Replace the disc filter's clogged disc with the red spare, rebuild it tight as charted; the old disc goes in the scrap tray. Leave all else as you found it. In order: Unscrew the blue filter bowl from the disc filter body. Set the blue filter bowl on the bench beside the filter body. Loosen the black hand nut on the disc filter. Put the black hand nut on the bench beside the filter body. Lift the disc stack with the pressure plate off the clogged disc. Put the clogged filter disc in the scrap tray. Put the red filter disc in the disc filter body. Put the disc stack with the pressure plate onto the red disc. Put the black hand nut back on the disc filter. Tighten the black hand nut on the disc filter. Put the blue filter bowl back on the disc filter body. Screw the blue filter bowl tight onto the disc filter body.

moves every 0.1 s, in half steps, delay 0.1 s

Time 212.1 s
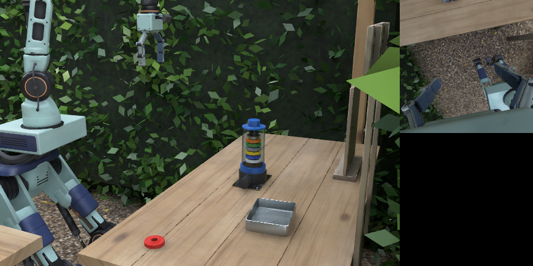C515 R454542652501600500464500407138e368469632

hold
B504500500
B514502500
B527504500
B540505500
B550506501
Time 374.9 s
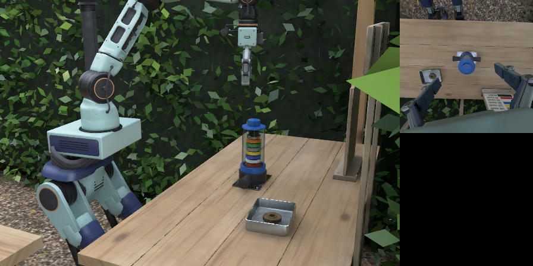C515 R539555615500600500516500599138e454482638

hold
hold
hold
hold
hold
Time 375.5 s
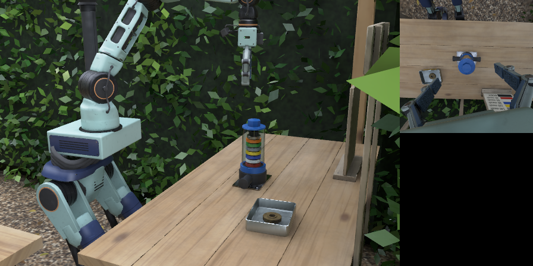C515 R539555615500600500516500599138e454482638

done
